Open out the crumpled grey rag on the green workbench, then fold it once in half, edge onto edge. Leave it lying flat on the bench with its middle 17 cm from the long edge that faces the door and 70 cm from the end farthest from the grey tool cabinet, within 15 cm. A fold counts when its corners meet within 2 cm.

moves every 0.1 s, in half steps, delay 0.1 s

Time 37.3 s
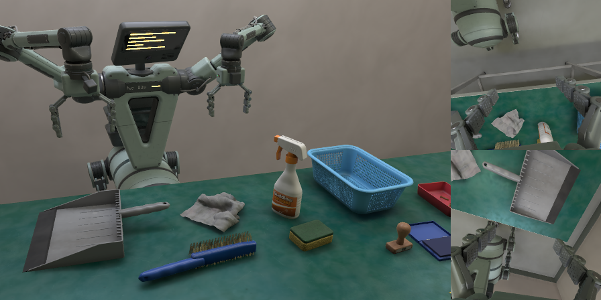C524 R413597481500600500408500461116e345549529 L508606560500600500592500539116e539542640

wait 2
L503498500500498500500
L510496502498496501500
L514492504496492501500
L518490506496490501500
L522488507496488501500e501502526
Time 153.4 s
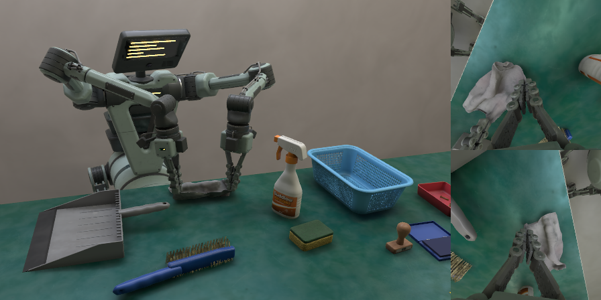C524 R470637491515599497530499595001e382560522 L511637500495599489591500458001e537577589

R484440527499486493500 L487438537500510503500
R483436530499484493500e459470517 L484436540500510503500
R483436533500484494500 L484434543497512503500
R483434536500484494500 L484432545497512503500
R483434536500482494500 L482434544500512503500
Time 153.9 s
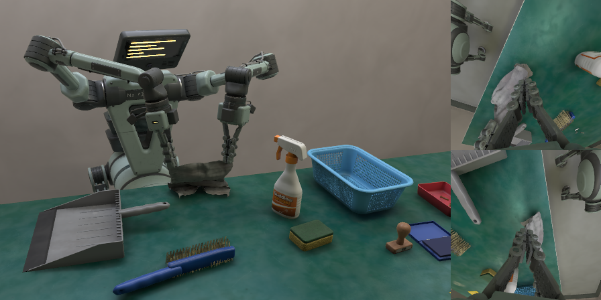C524 R465619500521598498516498599001e371553526 L507619511492599487586500449001e541570599

R483436538500484494500 L481436545500514503500e506476535
R481438540499484496500 L482438547497514503500
R480438541498484494500 L481436548497514503500
R484444540500486494500 L481444545500512503500
R484454537500488497500e476484518 L483454541498512501500
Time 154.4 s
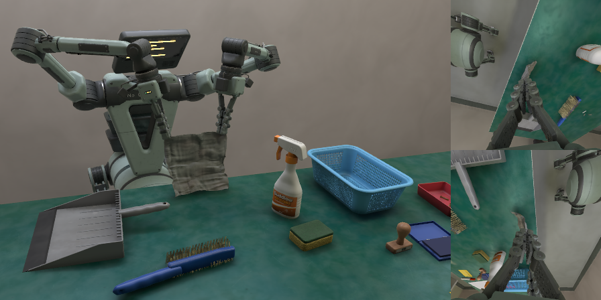C524 R460602511527596501501499600001e361549530 L501602524488598485579500439001e543565608

R486466533500490497500 L486466536498510501500
R486474530500494497500 L489474530498508501500
R490484522499496498500 L491486521498506501500
R495490515 L493492514498504501500
R498496507500498500500
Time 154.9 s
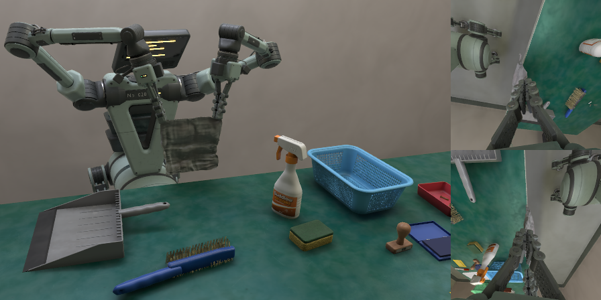C524 R457595518529596501495500600001e356547533 L498596531486598484575500434001e544564612

L498498501
hold
hold
hold
hold
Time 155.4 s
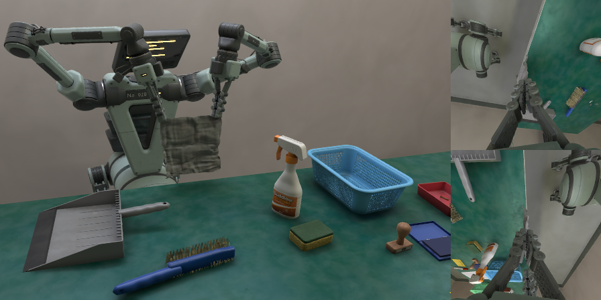C524 R456595518529596502495500600001e356547533 L498595532486598484575500433001e544564613

hold
hold
hold
hold
hold
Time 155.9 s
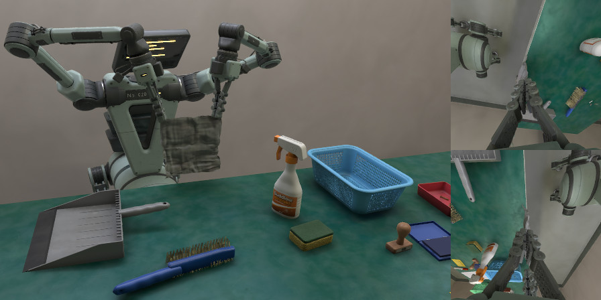C524 R457595518529596502495500600001e356547533 L498595532486598484575500433001e544564613

hold
hold
hold
hold
hold
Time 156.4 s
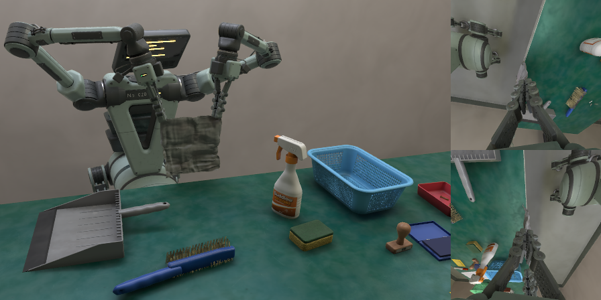C524 R457595518529596502495500600001e356547533 L498595532486598484575500433001e544564613

hold
hold
hold
hold
hold
R500508500 L500508500e500496506
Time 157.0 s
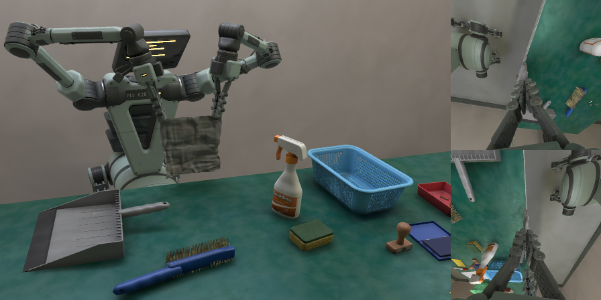C524 R457595518529596502495500600001e356547533 L498595532486598484575500433001e544564613

R498518501 L500518503
R498530504499500498500 L498530504499500498500
R497542505497500500500 L498542504
R498548501497500500500 L498548501
R503550495497502500500e500506494 L502550496499498498500
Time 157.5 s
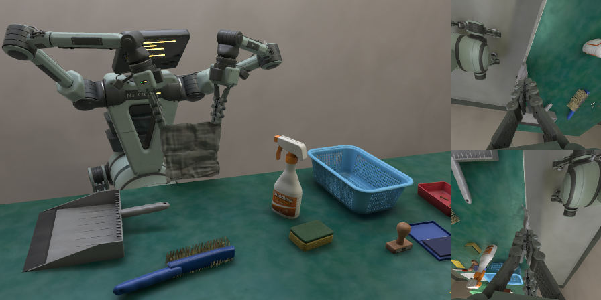C524 R456603519529596500495501600001e354549532 L498603533487598484575499433001e546567614

R509550482497504500500e509506492 L507550484497494497500
R514550470498504501500e517512486 L512550471497492497500
R517552459500506500500 L517552462499490496500
R519550452499506498500 L518550456497490497500
R521550451497506500500 L518548453495490497500e496510477
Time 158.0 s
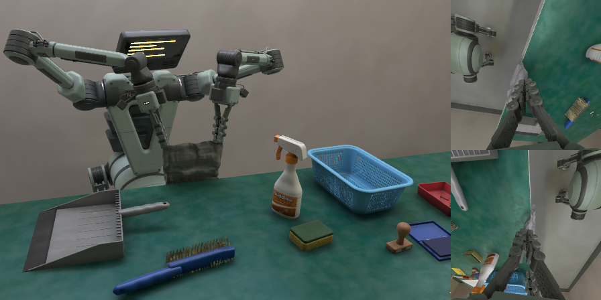C524 R460617511529596498499503600001e359553527 L501617526491598481579495439001e547571610

R521548448494506500500 L522548452493490495500e493508477
R523546446496506498500 L522548452495490494500
R523546444496506498500 L521546451493492495500
R523544444494506500500 L520544449493492495500
R524542445493504498500e534516487 L520540449492492494500
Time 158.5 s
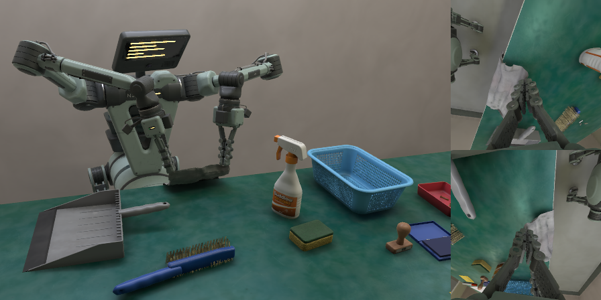C524 R466631496529595493505506600001e368560522 L507631512497597476584489446001e545575602

R524538445492504499500e535516489 L521538451492492494500
R526534447492506499500e536518490 L521536451492492494500
R526532447490506498500 L523530449491492492500
R523526446489506499500 L521526451492494491500
R523520449489506499500 L521522453494494492500e483502470
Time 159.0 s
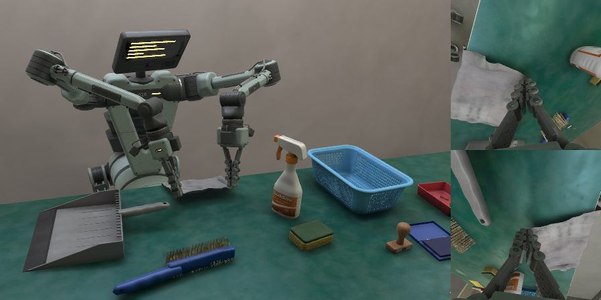C524 R472640483530594486509512599001e376564520 L512640499504595470586481453001e542578596

R522518452490506498500 L521518453494494492500
R519512455490504498500 L519512455494494492500
R519510460492504499500 L517510459496496493500
R514506470493504498500 L514506470498496494500
R510504481 L507504481496498495500
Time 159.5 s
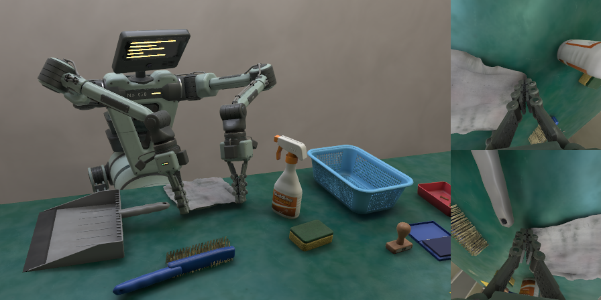C524 R478644470529593477514520597001e384568518 L517645487513593467587473458001e537580587

R505500490497502500500
R502500499
R499498498497500500500
hold
R498500501
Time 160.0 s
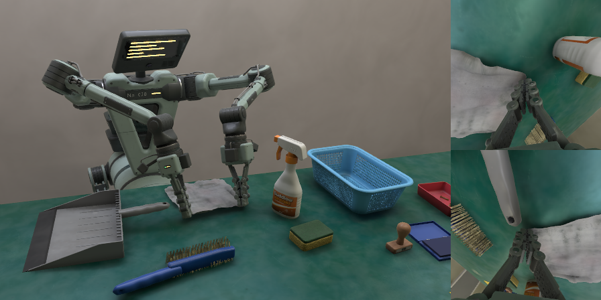C524 R479645467529592474515522596001e386569518 L518645484515593465587471460001e536580586

hold
R500500500
R500498500 L500498500
R498492507500496500500 L498492504500504500500
R495484512498492501500 L496484511500510497500
